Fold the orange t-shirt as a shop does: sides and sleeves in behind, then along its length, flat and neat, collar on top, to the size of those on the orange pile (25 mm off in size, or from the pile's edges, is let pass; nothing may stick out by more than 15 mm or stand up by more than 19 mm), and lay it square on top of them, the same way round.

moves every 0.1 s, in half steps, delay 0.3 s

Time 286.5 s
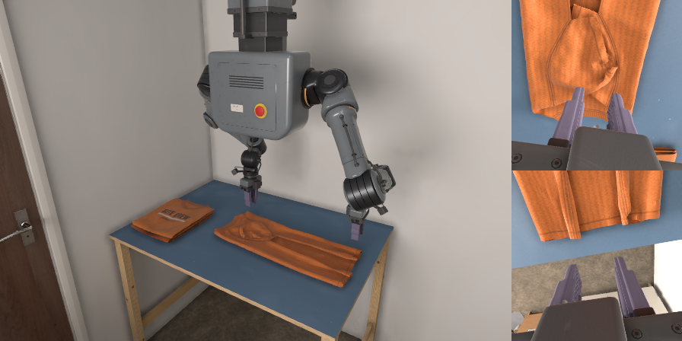C522 R595683535500600500554500584041e572600464 L492681602500600500432500427030e450591662

L500500500502498500500
R496500502500502500500 L498500500502496500500
R490500501 L498500498500494500500
R484502503500502500500 L498502500500490500500
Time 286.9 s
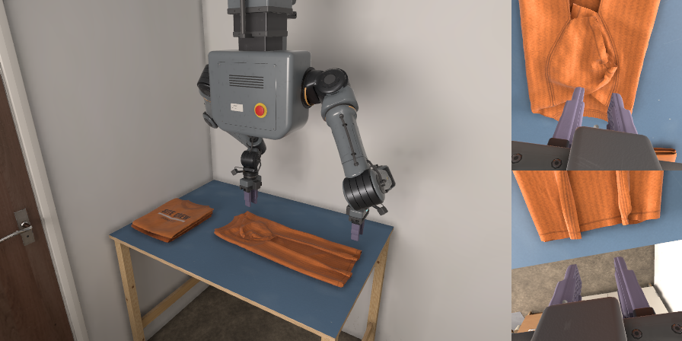C522 R595683535500600500554500584041e572600464 L492681602500600500432500427030e450591662

R482502503500504500500 L498502500500488500500
R478502503500506500500 L496502500500486500500
R474504502500506500500 L494504500500484500500
R468504504500506502500 L494506500500482500500
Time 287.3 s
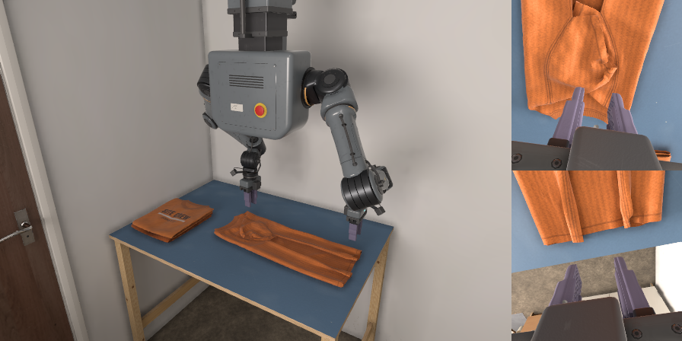C522 R592683536501600500556500583041e570600464 L492681602500600501437500422030e449592661

R466504504500508500500 L496504500500478500503
R462504506500508500500 L496504500500476500500
R460504506500508500500 L492506500500474500500
R455506507500510500500 L492506500500472500500
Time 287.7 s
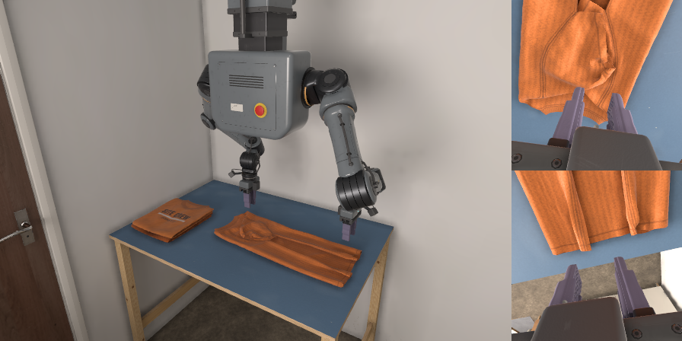C522 R585684537500600500561500579041e565600463 L491682602500600501449500414030e446593660

R451506507500510500500 L492506500500470500500
R451504507500510500500 L494506498500470500500
R453504507500512500500e527480486 L494506500500468500500
R453506507502512500500e541482490 L492506500500468500500
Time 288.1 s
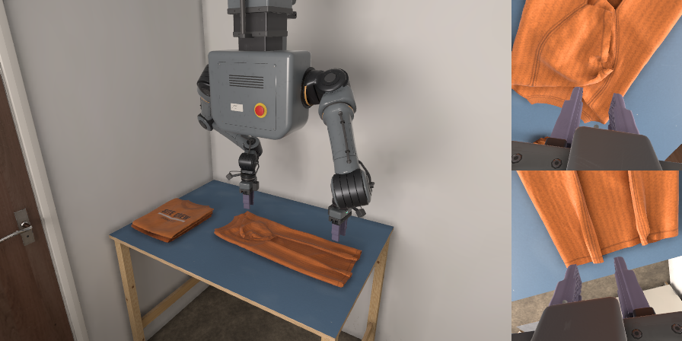C522 R575685538500600500566500575041e563597461 L489683602499600500469500405033e443593659

R451506507502510500503 L492508500500470500503
R451506507500510500500 L494508500500470500500
R451504509500512500500 L494506500500470500504e484498497
R451506509500512500500 L492506500500470500500
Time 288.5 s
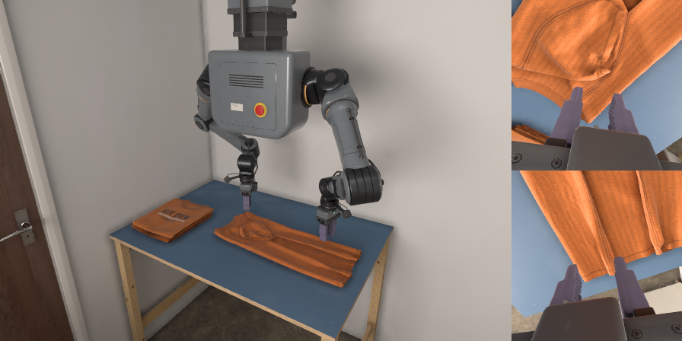C522 R564686540500600500572500569041e571594459 L487685602499600500493500400033e439594657

R451506507500510500500 L492506500500470500504
R451506507502510500500 L492506498500468498500
R449506507502510500500 L492506500500468500500
R450506505500510502500 L494506500500470500500
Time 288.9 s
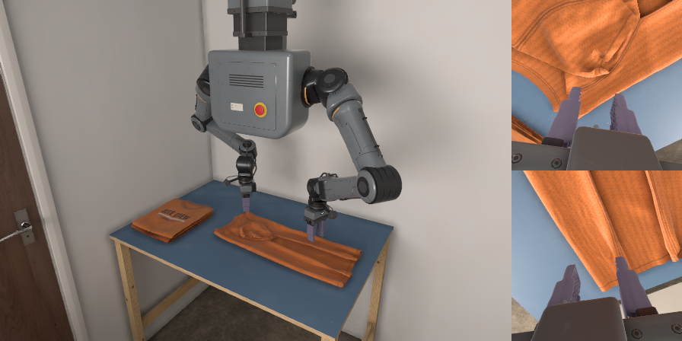C522 R553688541500600500578500563044e584596465 L486686602499600500516500401038e435594655

R450504505500512502500 L492506500500470500500
R446504505500512500500 L490506499500470500503e486498495
R449506507500510500500 L492506500500470500500e488498497
R451506509500510502500 L496506500500468500500
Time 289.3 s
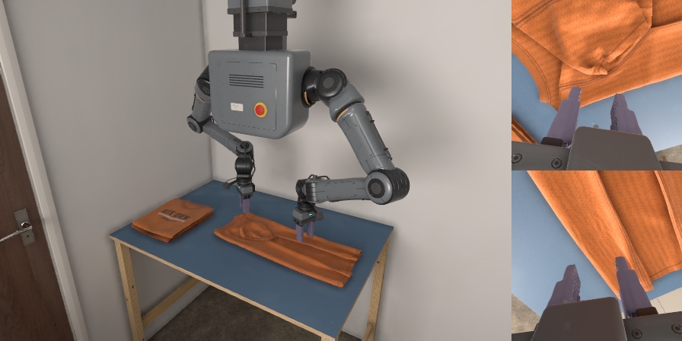C522 R543689543500600500583500556044e591602475 L484688601499600500540500408038e431595653

R448506503498510502503 L492508498500468500500
R448504505498510500500 L492508498500470500500
R449504509500510500500 L492506502500470500500
R453506509500510500500 L494506500500470498503
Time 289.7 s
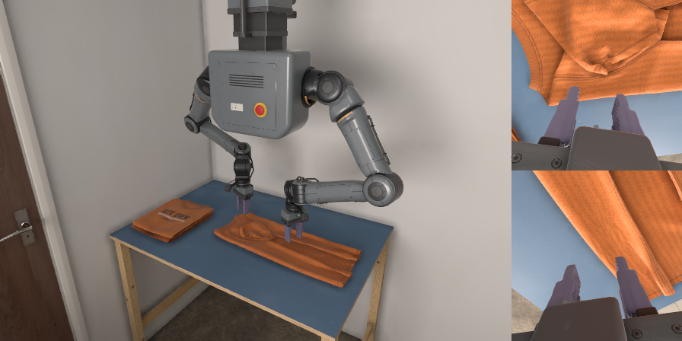C522 R532690544500600500587500549044e592610487 L483690601499600500561500420041e427595652

R452506505500510500500 L492506498500470498500
R450504505500510500500 L492506500500468500500
R451504507500510500500 L494506500500468500500e490500495
R451504507500512500500 L492506498500470500500
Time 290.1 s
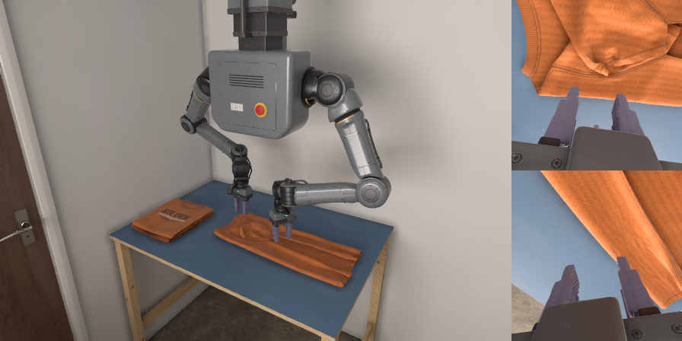C522 R521692546500600500591500542047e589617499 L481691601500600500577500437043e423594649

R449506507500512502500 L492506500500470500500
R449506507500510502500 L492506500500470500500
R452504505498510500500 L492506500500470500503
R453504507500510500500 L494506500500470500500
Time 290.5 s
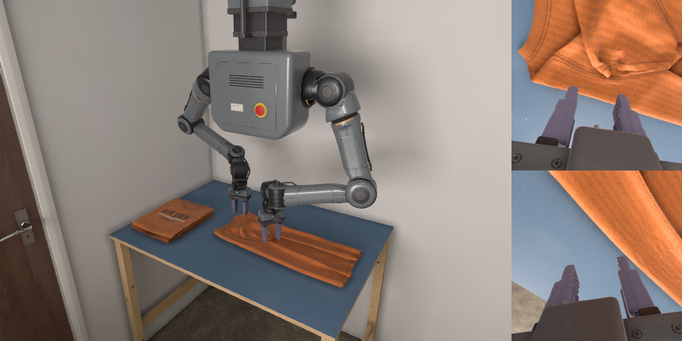C522 R510693548500600500594500534047e582622508 L479692601500600500590500457044e420594648

R451506507500510500500e449510515 L492506500500470500504
R454506505500510500500 L494506498500470500500
R455504507500510500503 L492506500500472500500
R462504506500508500500 L496506502500476500500
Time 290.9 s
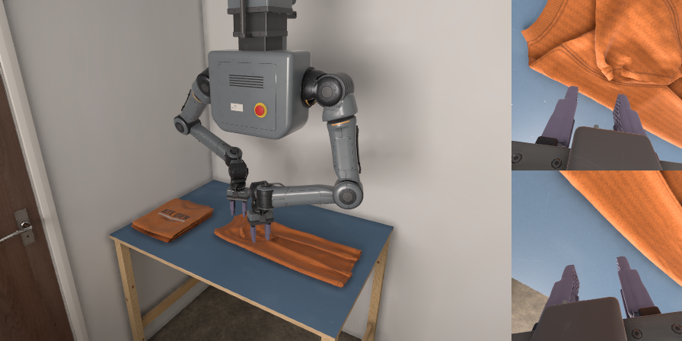C522 R499694549500600500597500526047e572624512 L478694601500600500598500480048e417594646

R466504504500508500500 L496504500500478500500
R470504504500508500500 L496504498500480500500
R472502504500506500500 L496504498500482500500
R476502503500504500500 L496504500500486500500
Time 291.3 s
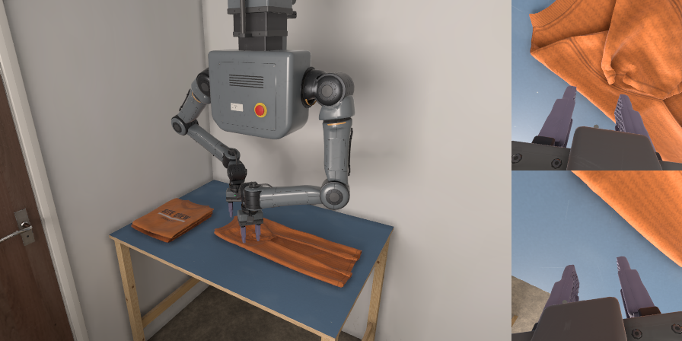C522 R490695550500600500598500519047e563626514 L476695601499600499600501499048e415594643

R482502503500504500500 L498502500500488498500e487500485
R486502503 L498502500500490498500
R488502501500502502500 L496502500500492500500e489502487
Le493502490
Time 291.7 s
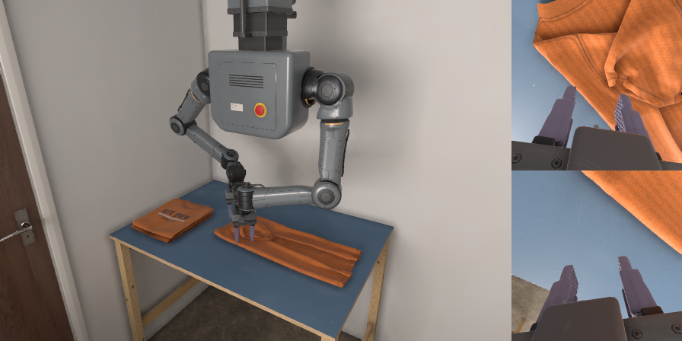C522 R485696551500600500599500515050e557626515 L476696601500600499599500511048e413594641

hold
R500500502
hold
hold
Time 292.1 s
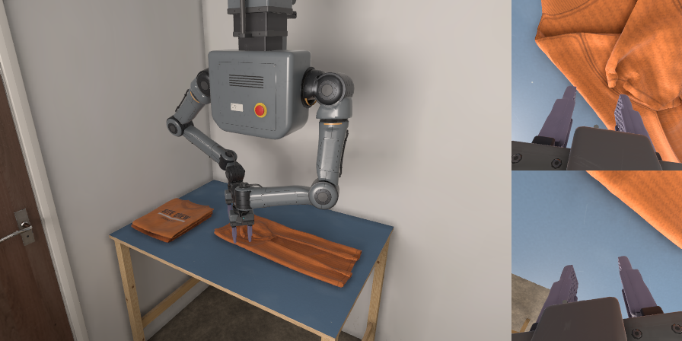C522 R483696551499600500599501514050e556625514 L475696600500600499599500515048e411594640

B502496495
B506488487
B511479477
B514471468
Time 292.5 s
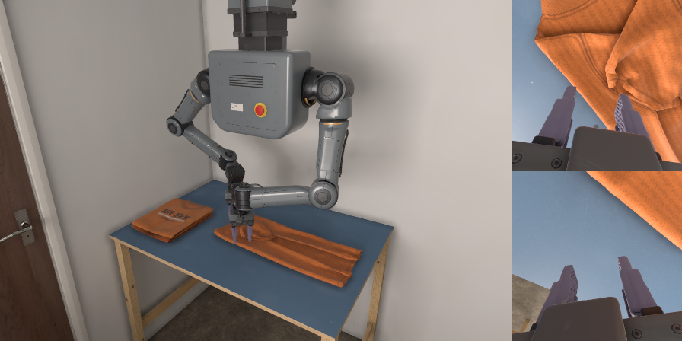C522 R483696551499600500599501514050e556625514 L475696601500600499599501514048e412594640

B517463461
B520456454
L504500498 B523451447
B525446442
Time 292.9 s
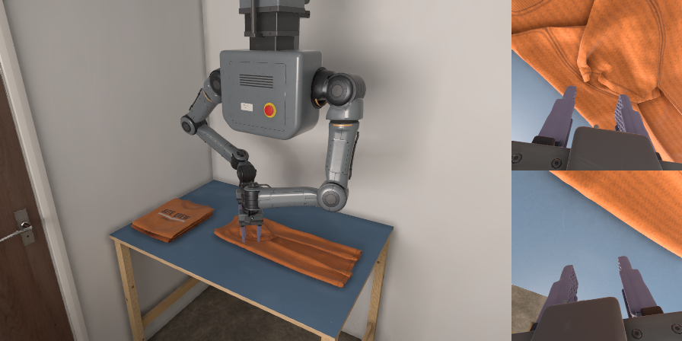C522 R497696551499600500600501505050e566625507 L494696601500600499600500505048e434594646

B526442438
B527440435
B527439435
B527439435
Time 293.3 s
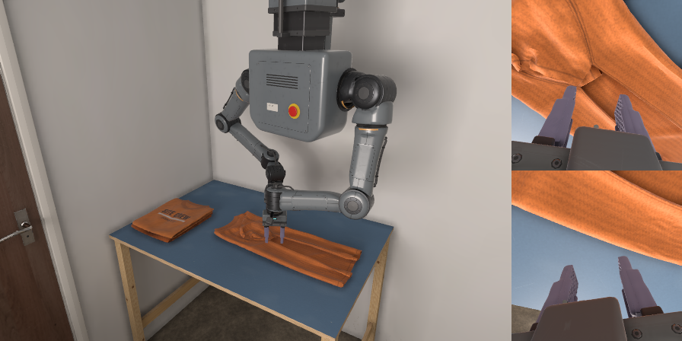C522 R523696547499600500599501487050e583625492 L529696597500600500599500487048e477594652

B526440436
B525443439
B524447443
B522453448
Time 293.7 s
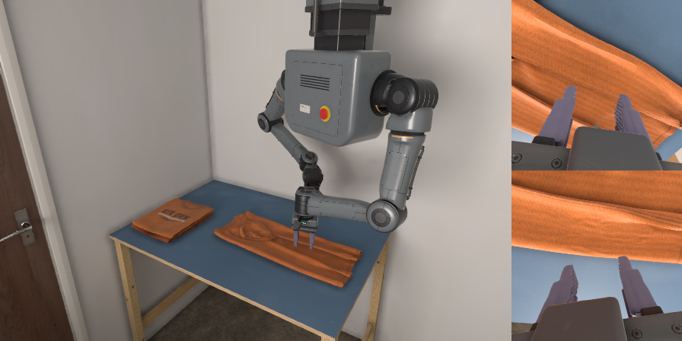C522 R551696537499600500594501467050e598625471 L567696584500600500595500468048e528594649

B519459455
B516465462
B513472470
B510481479
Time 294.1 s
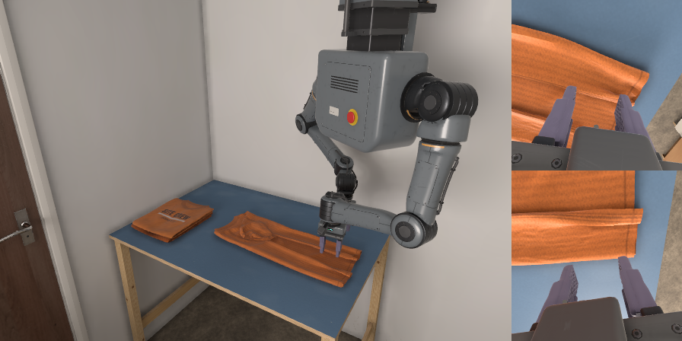C522 R572696525500600500588501452050e608625452 L595696569500600500588500453048e566595639

B506490488
hold
hold
hold
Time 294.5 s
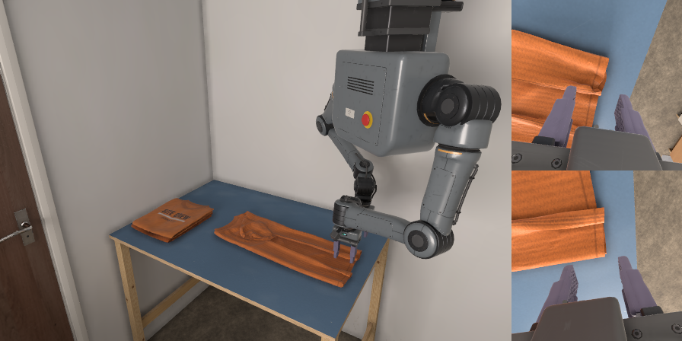C522 R580696518500600500584501446050e611625443 L606696561499600500584500447048e583595633

hold
hold
hold
R500506500 L500506500
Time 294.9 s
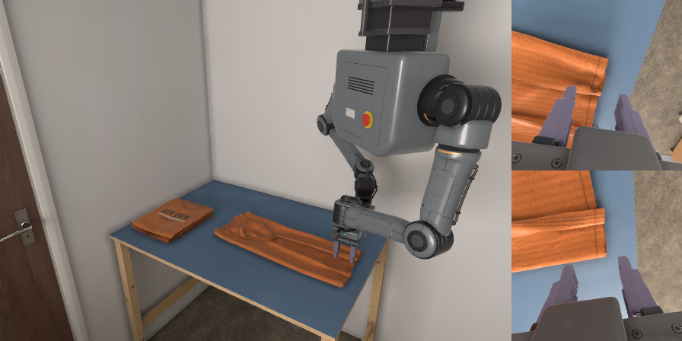C522 R580696519499600500584501446050e610625443 L606696561499600500585500447048e583594633

R502514499 L502514499
R500522497 L502522496
R500530497 L502528496
R502534499 L500534497500502500500
R502534499 L500536497
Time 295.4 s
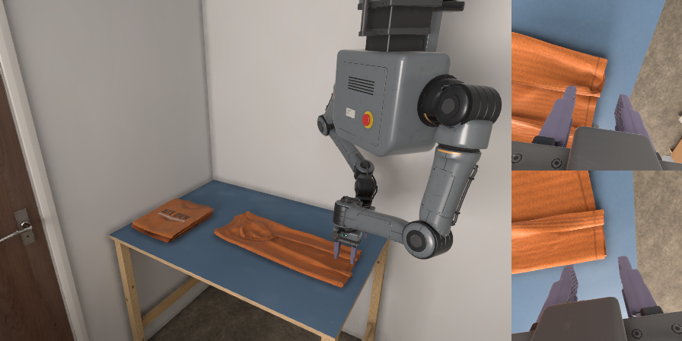C522 R580698519499600500584501446050e608625442 L606698561499600500585500447048e583596632

R502536499500502500500 L503536498
R502538499 L503538498
R502538499 L502540499
R502540499 L500540497e513516485
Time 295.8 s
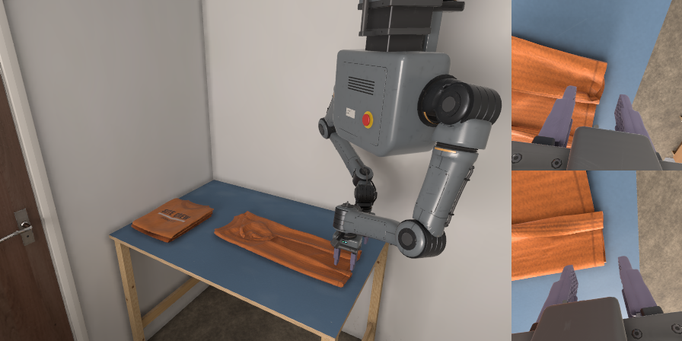C522 R580706518500600500584500446050e602624441 L606706560499600500584501446048e584599629

R502542499 L500542500
R500542500 L503540500500502497500
R500532500 L500532500
R500522500 L499522498500500500500
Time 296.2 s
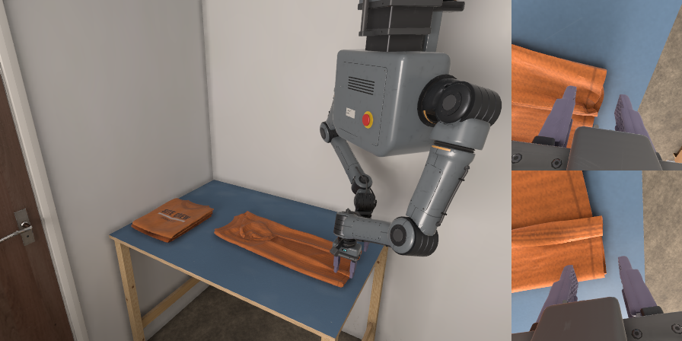C522 R581715518500600500584500446050e598623442 L607715560499600500584500446048e586603625

R500512500 L500512500
hold
hold
hold
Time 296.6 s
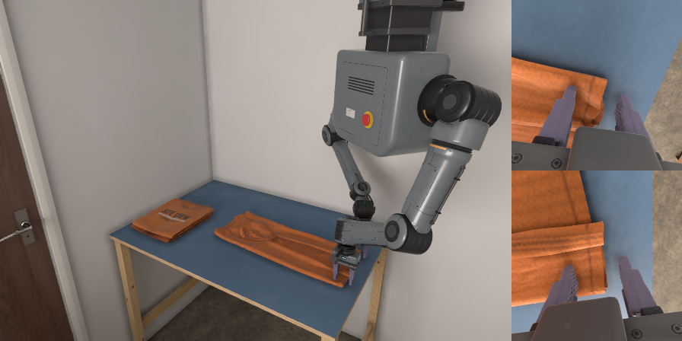C522 R581721518500600500584500445050e596622444 L607721560500600500584500445048e587605623

hold
R500500500499500498500
hold
R501502502 L500502500
hold
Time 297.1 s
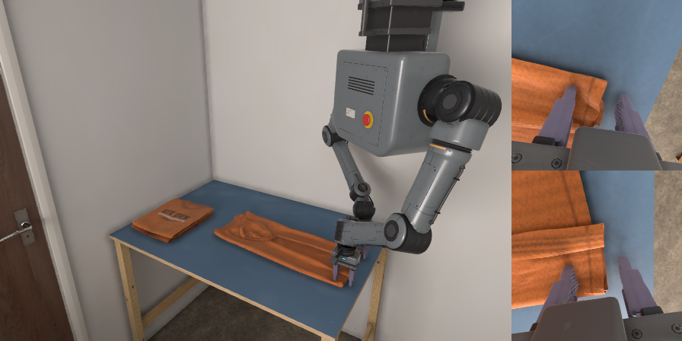C522 R580722518500600500584500445050e596622444 L607722560500600500584500445048e587605623

R500502500
R500502500 L500502500
R500502500
R500504500
hold
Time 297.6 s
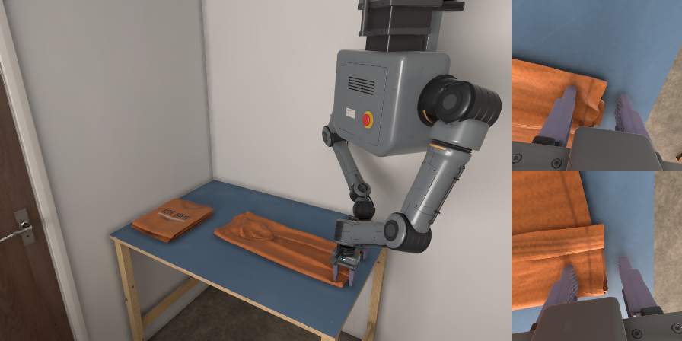C522 R580722518500600500584500445050e596622445 L607722560500600500584500445048e587605623

L500502500
R500502497
hold
R500502500
